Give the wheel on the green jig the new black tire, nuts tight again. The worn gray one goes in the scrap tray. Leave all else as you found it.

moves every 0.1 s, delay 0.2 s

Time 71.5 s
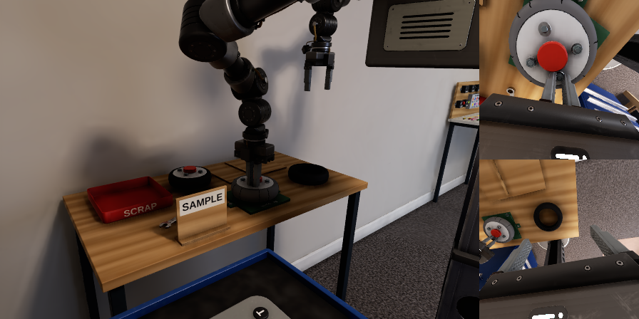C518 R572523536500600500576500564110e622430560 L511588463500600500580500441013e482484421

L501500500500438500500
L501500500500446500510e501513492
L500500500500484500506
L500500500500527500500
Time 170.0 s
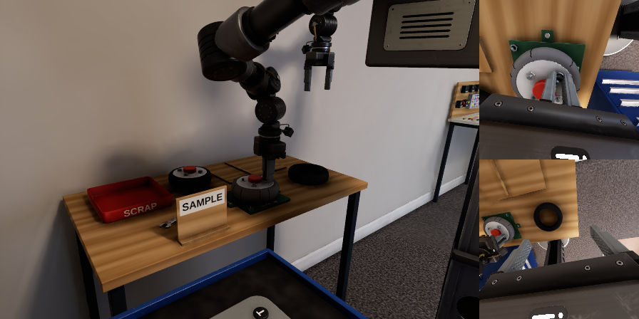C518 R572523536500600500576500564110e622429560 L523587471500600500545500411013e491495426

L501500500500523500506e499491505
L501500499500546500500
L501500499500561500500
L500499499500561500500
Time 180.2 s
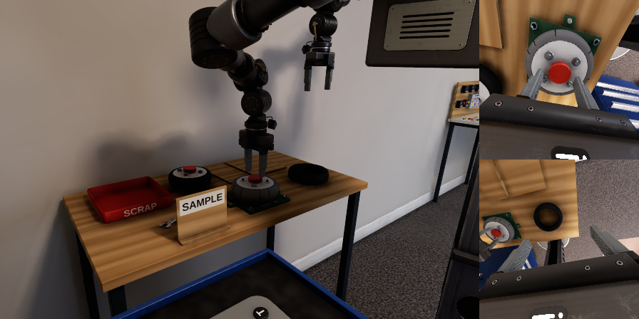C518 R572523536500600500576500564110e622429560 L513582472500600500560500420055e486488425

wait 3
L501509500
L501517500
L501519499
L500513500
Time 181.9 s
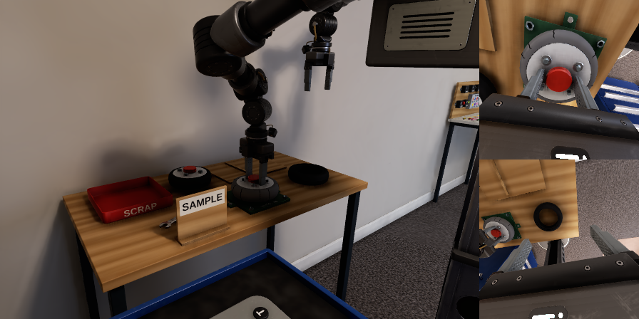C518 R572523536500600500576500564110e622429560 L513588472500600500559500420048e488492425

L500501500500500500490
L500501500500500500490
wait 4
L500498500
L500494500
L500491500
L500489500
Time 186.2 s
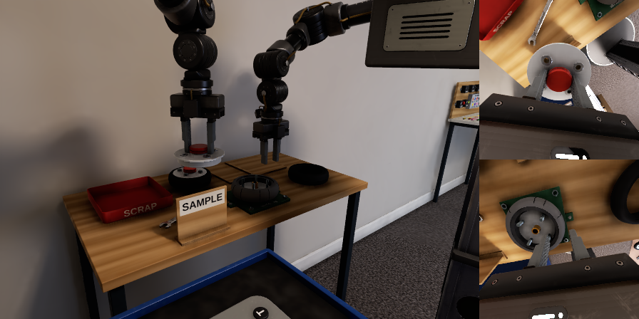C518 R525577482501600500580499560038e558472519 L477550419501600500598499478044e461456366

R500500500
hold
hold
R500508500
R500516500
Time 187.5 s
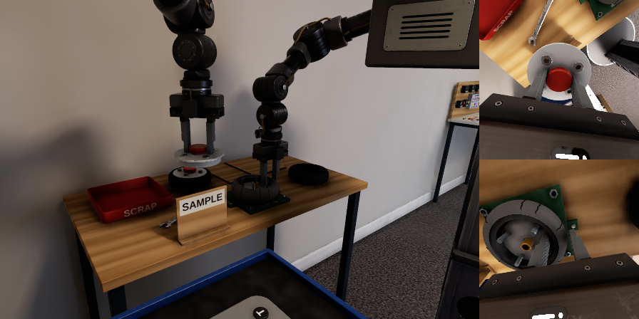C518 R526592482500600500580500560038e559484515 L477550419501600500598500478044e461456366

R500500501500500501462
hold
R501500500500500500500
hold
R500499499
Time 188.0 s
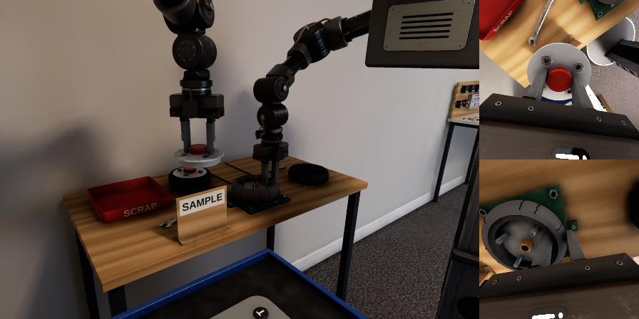C518 R526593482500600500580500560025e559484515 L477550419501600500598500478044e461456366

hold
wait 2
R500495500
R500490500
R500486500
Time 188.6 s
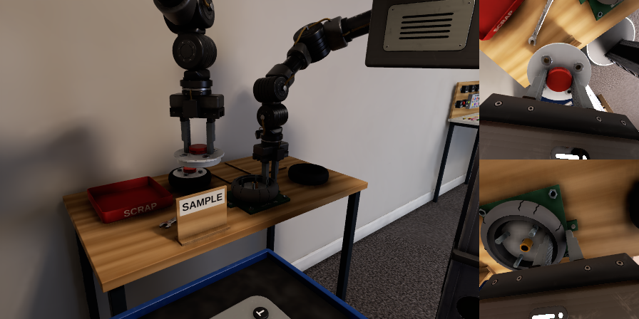C518 R526593482500600500580500560025e559484515 L477550419501600500598500478044e461456366

R501486500
R501485500
R500485500
R500489500
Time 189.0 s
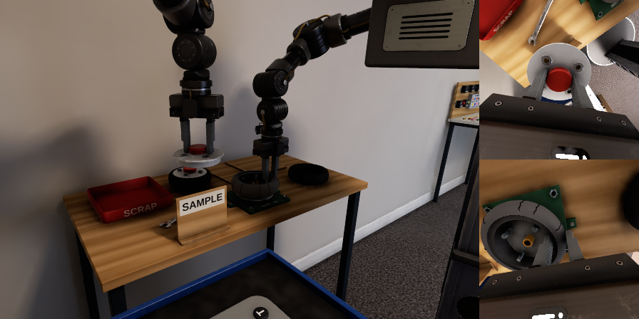C518 R526588482501600501580499560025e559481516 L477550419501600500598500478044e461456366

hold
hold
hold
R500488500499500501500
R500476500
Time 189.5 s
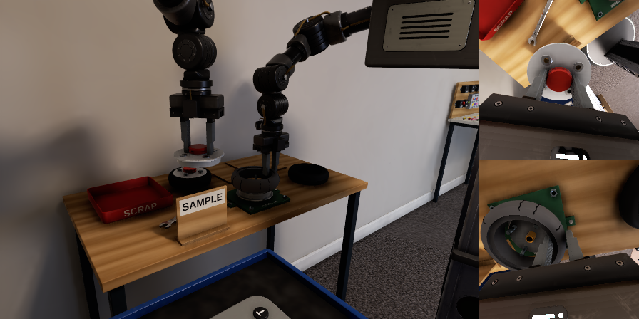C518 R526585482501600501580499560025e559479517 L477550419501600500598500478044e461456366

R500464500
R502460500
R507459507500504501500
R514463516500508500500
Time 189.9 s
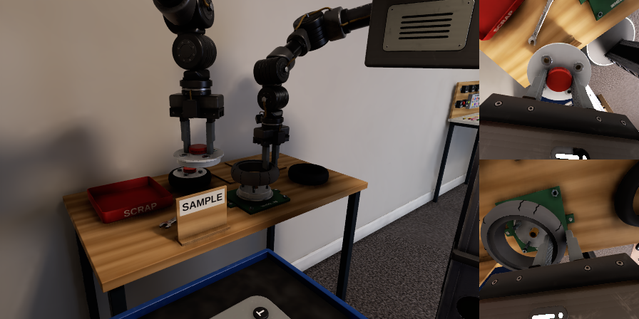C518 R526578482500600500580500560025e559474519 L477550419501600500598499478044e461456366

R523476529499514500500
R531489538499518500500
R536498544499521500500
R537499544500521500500e539497539
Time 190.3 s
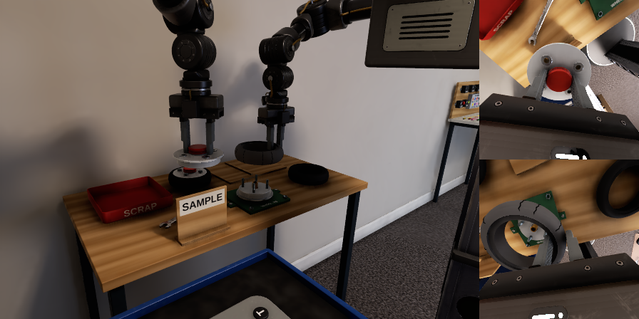C518 R530564487500600500586500552025e563464528 L477550419501600500598499478044e461456366

R536499543500521500500e541498536
R535499542500520501500e543496534
R535499542500521501500
R536499543500521501500
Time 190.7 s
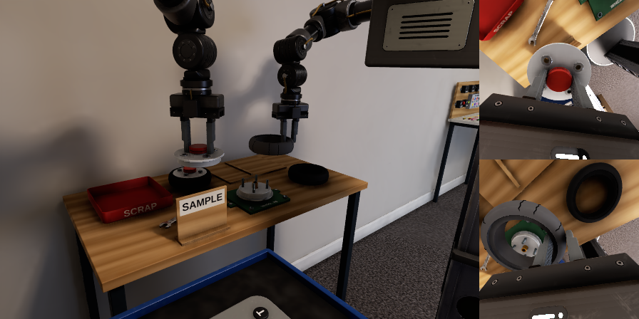C518 R544564504500600500597500526025e578464543 L477550419501600500598500478044e461456366

R536499544499521500500
R536499544499520500500
R536499543500521500500
R535499542501520501500e548494516
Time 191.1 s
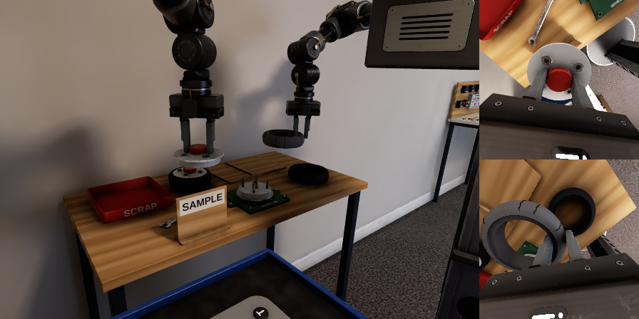C518 R558564520500600500600500498025e597463555 L477550419501600500598500478044e461456366

R535499542501521501500
R534498542500520501500
R536499543500521500500
R536499544500521500500
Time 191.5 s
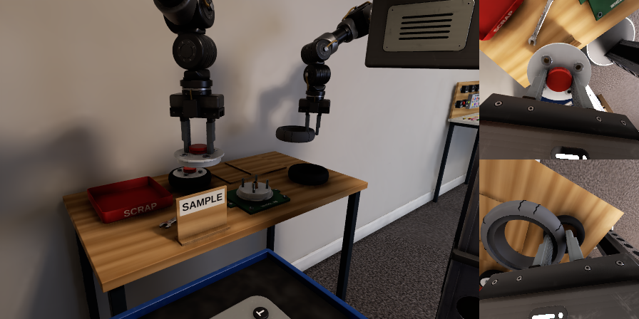C518 R571564537500600500596500471025e616462562 L477550419501600500598500478044e461456366

R536499543501521500500
R535499542501520501500
R535499542501520501500e538496499
R535498542501520501500
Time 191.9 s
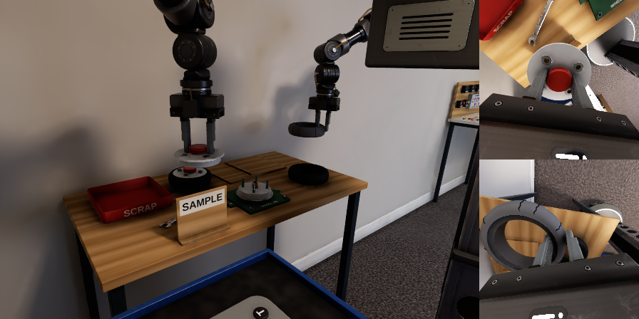C518 R585564554500600499583499445025e635461564 L477550419501600500598500478044e461456366

R535498543501521500500
R535499543501521500500
R535499543501521500500
R535498542501520501500
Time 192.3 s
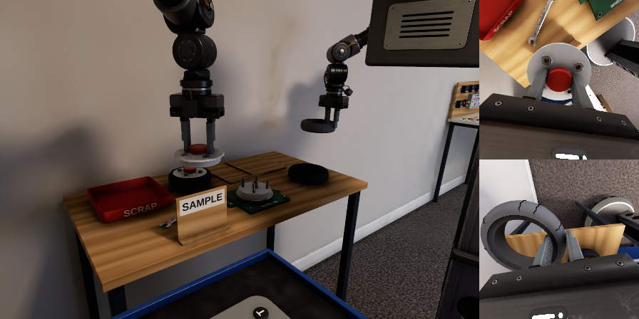C518 R597564568500600499568500427025e649460564 L477550419501600500598500478044e461456366

R531498538501518501500
R527498533501516500500
R519499524501512500500
R513499516501508500500
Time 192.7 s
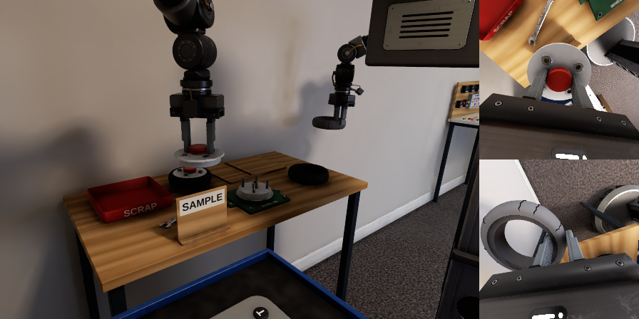C518 R611564585500600499545500411025e657461562 L477550419501600500598500478044e461456366

R506498508
hold
hold
R500499499501500500500
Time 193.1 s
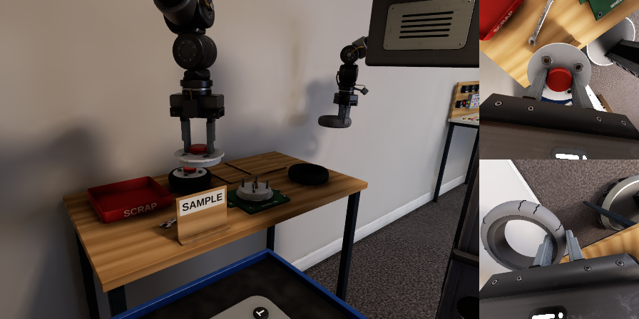C518 R618565594500600499531499405025e659461562 L477550419501600500598500478044e461456366

hold
R500499500 B500500502
R500498500 B500500507
B500500515
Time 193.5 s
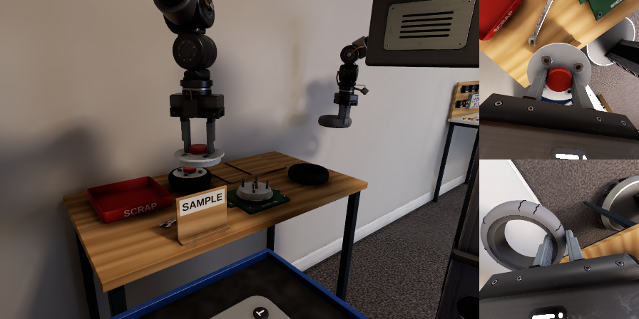C518 R618565594500600500531500405025e659461562 L477550419500600500598500478044e461456366

B500500525
R498497499 L500499498 B500500533
B500500541
L499499498 B500500548
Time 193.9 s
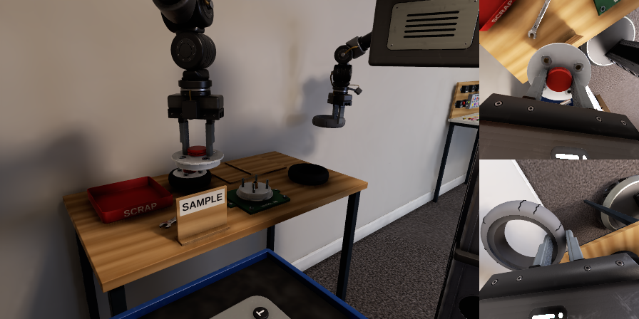C518 R610565594500600499536500407025e653461564 L477549413500600500598500483044e462456361

B500500555
L500499498500499500500 B500500562
R499498499 B500500567
Re498497501 B500500573
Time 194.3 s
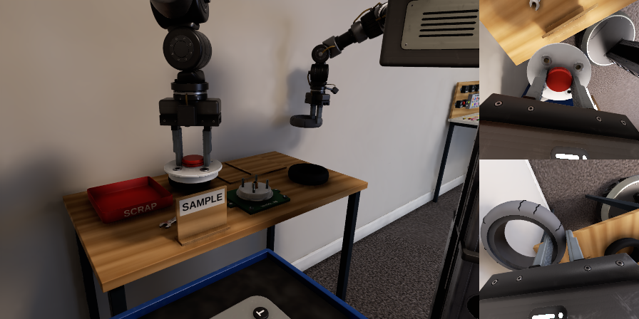C518 R583564592500600499549500413025e632461568 L478549394500600500600500497044e470456341

R499498499 B500500577
B500500582
R490497504503497503500 L499499500 B500500584
R485499506 B500500589
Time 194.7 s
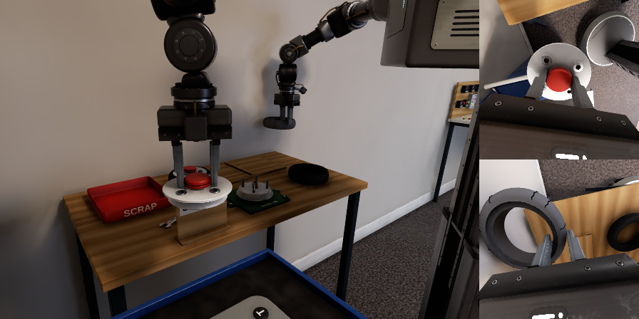C518 R549565581503600498563496423030e599461569 L484549366500600500598500518044e486456314

R474499506503493507500 B501500589
R493504503500499499500 B500500498
R499507509499498498500
hold
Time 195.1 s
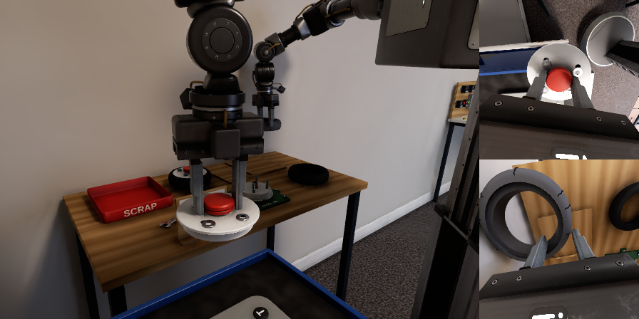C518 R529563569507600498567494426043e572461565 L493549347500600501595500532044e504456294

hold
R493498505
hold
hold
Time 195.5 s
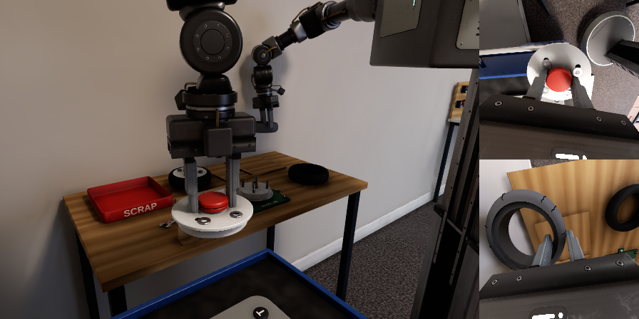C518 R531566570512599494564487424026e571462565 L491549349500600500595500532044e504456295

hold
hold
hold
R497504504499500500500
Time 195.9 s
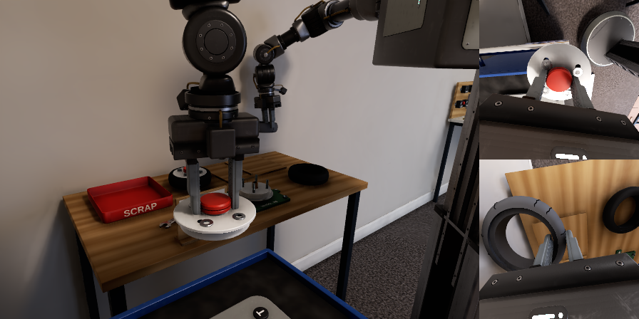C518 R533565568512599494565487425024e572462565 L492549348500600501595500532044e504456295

R497505505500500500500
hold
R493501506
hold
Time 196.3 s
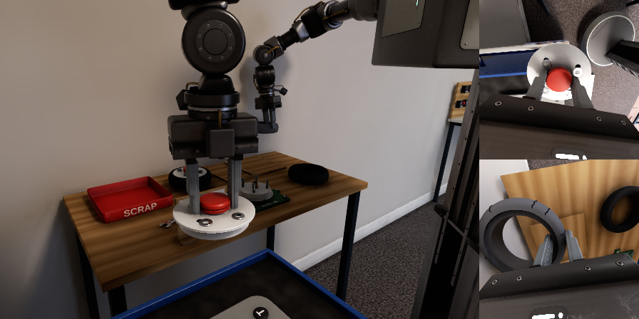C518 R534566567514599493563485424024e572462565 L492549348500600501595500532044e504456295

hold
R492500507
hold
R495499502502498504500
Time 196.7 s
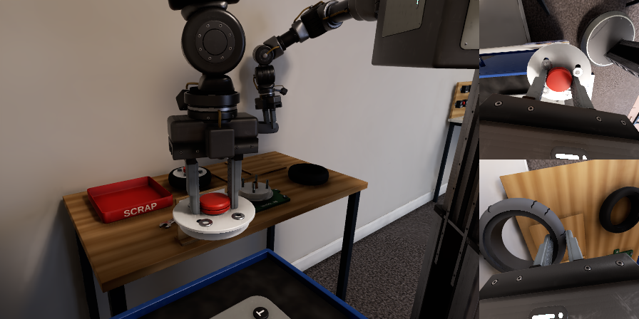C518 R534566567515599492563485424024e572462565 L492549348500600501595500532044e504456295

R499499494504498506500
R504498485504497508500
R510496477504498508500
R511494473503499508500
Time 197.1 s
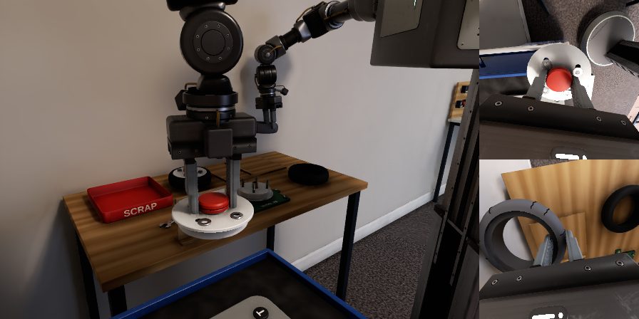C518 R534566565510599495565489425024e575462566 L491549349500600500595499532044e504456295

R508494470503499507500
R497496469503498505500
R482498467502496504500
R468499466501494502500
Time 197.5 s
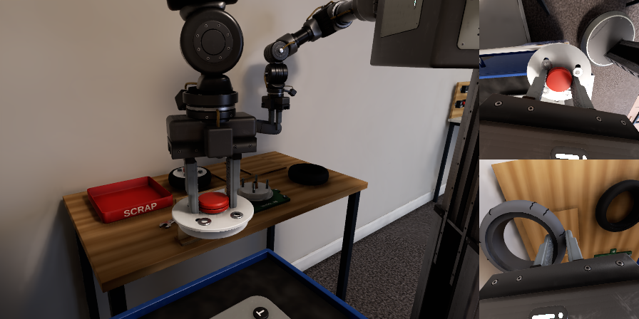C518 R537564555501600500567499426023e585461568 L491549349500600500595500532044e504456295

R461499466501494501500e455501487
R458498465501494501500e452501484
R458497465501493501500e452501481
R458497465500493501500e452500478
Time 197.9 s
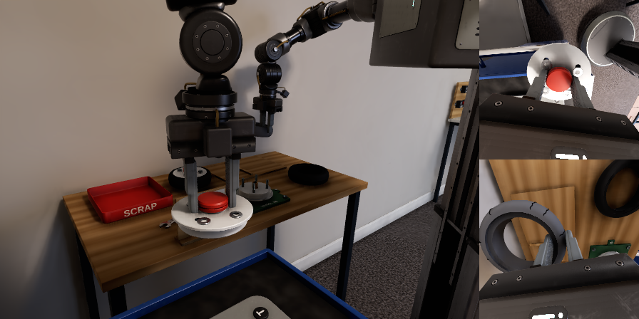C518 R525565542499600501572501430023e574462565 L491549349500600500595500532044e504456295

R458498466501493501500e453501475
R459498468501494501500e457502474
R460499467501494501500e460503473
R466498472500495501500e467502476
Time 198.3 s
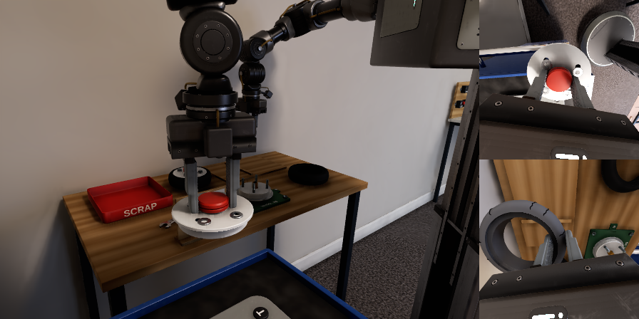C518 R509564529499600501578502437023e555462557 L491549349500600500595500532044e504456295

R474497479500496501500e474501480
R485497488
hold
hold
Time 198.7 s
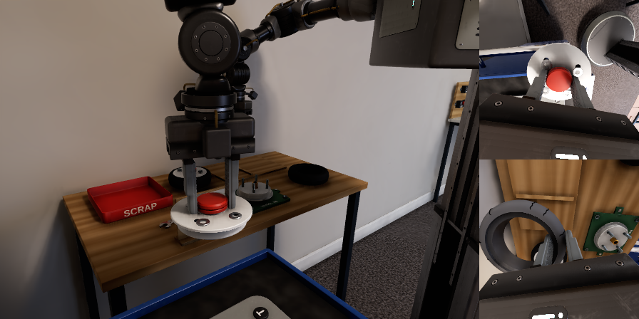C518 R496564519499600501582501442023e542463548 L491550349500600500595499532044e504456295

hold
hold
R500499499501500501500
hold
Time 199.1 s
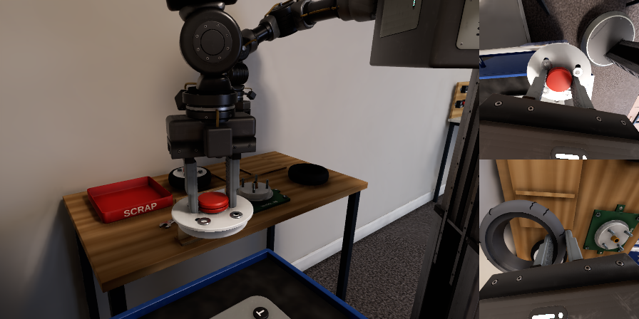C518 R495564519499600501582501442023e540463546 L491549349500600500595500532044e504456295

B500500505
B500500517
B500500534
R499496498 L501498498 B500500550
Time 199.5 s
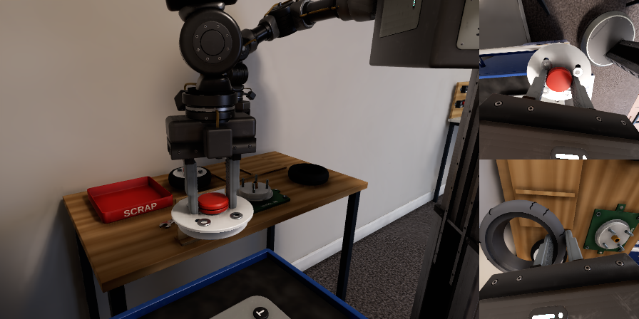C518 R495564518498600501582502443023e540463546 L491549348500600500595499533044e504456295

L501498496 B500500562
R499496496 B500500570
B500500574
L502499499 B500500574
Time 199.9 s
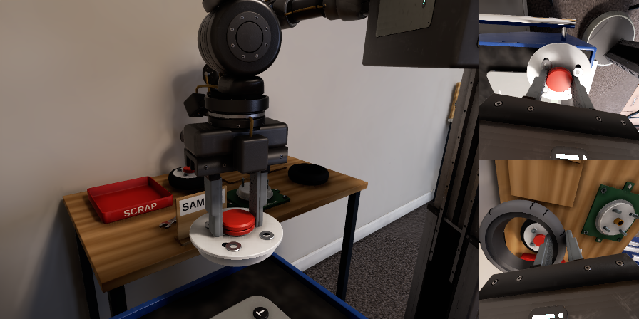C518 R482564503498600501588502453023e523463536 L500549334500600500590500544044e519456282

B500500570
B500500564
L500499501 B500500551
B500500538
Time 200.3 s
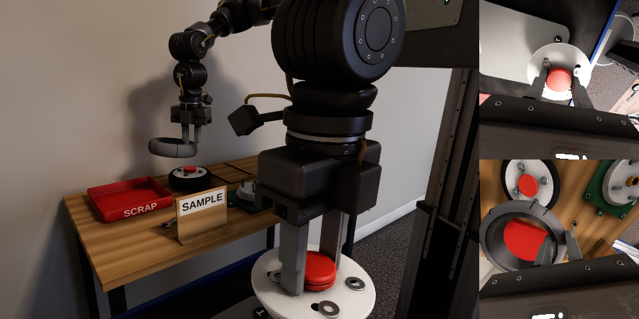C518 R463564470498600500597502475023e498463515 L520549310500600501577499563044e548456265

R500499502 B500500522
L499498503
R500501504 L499499503
hold
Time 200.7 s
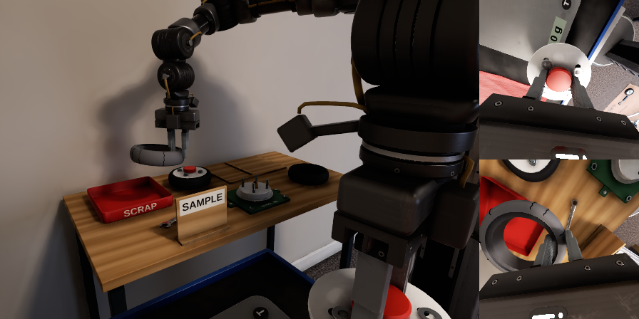C518 R458564455498600501599502485023e486463501 L530549301500600501571499571044e565456259

hold
hold
R501497498
hold
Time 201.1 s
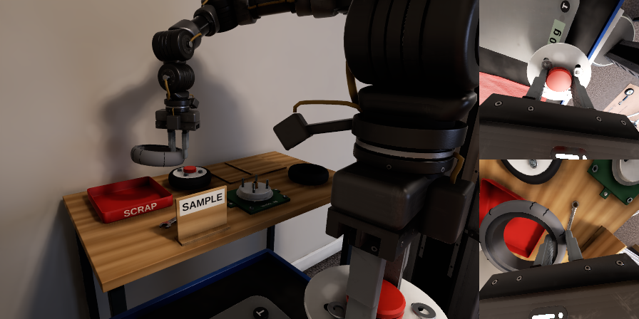C518 R458564457498600500599502484023e486463501 L529549303500600500571500570044e565456260

hold
hold
R500499501
hold
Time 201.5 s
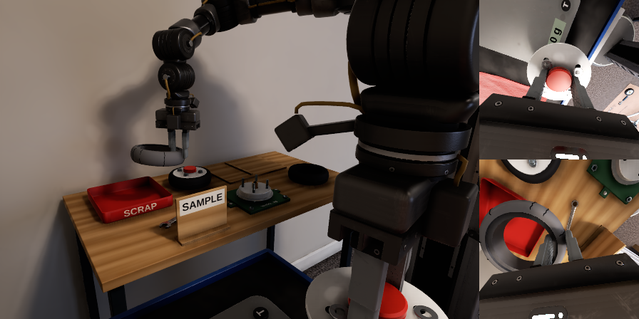C518 R458564456498600500599502484023e486463501 L529549302500600501571499570044e565456259

hold
R492497501500502501500
R481497502500505500500
R466498504500508500500
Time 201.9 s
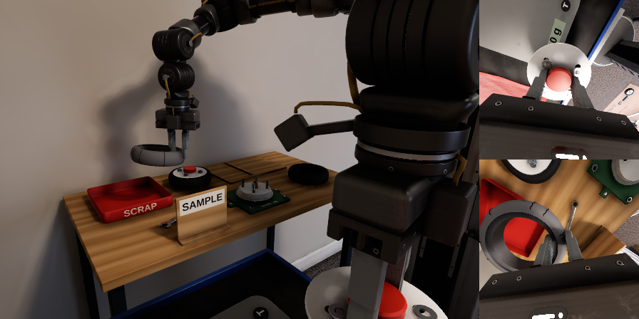C518 R458564456498600500599502484023e486463501 L529549302500600501571499570044e565456260

R458499505500510500500
R454499506500511501500
R457499506500511501500
R466499505500508501500
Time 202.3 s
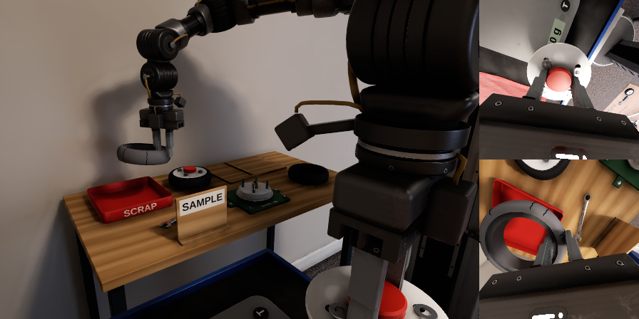C518 R445564458500600500596500474023e484464496 L529549302500600500571500570044e565456259

R477498503501506501500
R488498502501503501500
hold
hold
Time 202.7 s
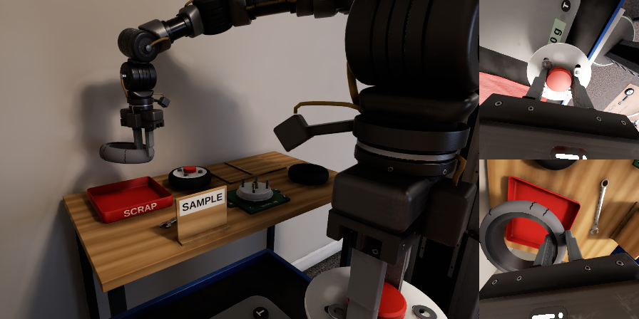C518 R433564460500600500593500464023e482466486 L529549302500600501571499570044e565456259

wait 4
R500499500
hold
hold
hold
R501510499
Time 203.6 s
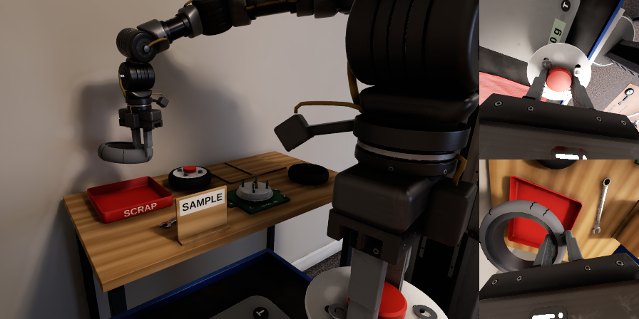C518 R432564460500600500593500463023e481467484 L529549302500600501571499570044e565456259

R501523498
R501540497500499500500
R499547496500499501500
R500549497
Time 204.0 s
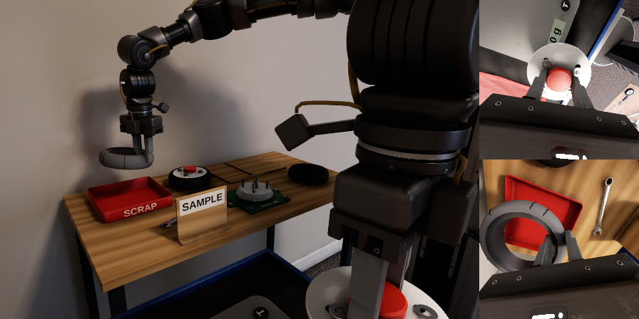C518 R433570459500600500593500463023e481470483 L530549302500600501571500570044e565456259

R500544498
R500536500
R500528500501499501500e508526473
R500519501e507520478
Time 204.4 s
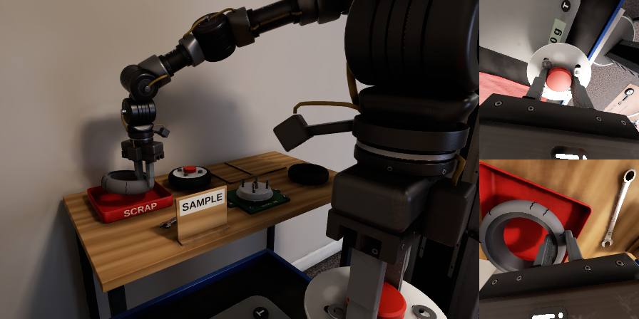C518 R433589458500600500593500464023e483484473 L529549302500600500571499570044e565456259

R500512500e506515484
R499506500e503508492
Re501504497
Re500501502
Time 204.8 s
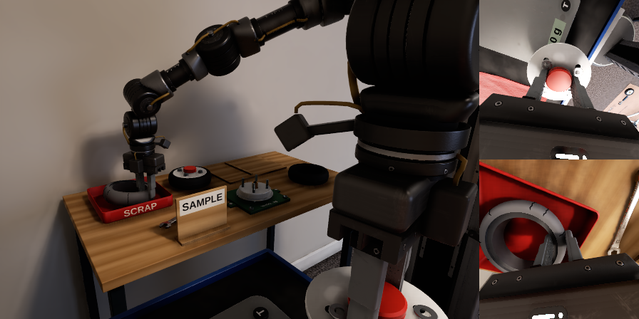C518 R433595458500600500594500465023e486492463 L529549302500600501571499570044e565456260

Re500500503
Re500500503
Re500500503
Re500500503
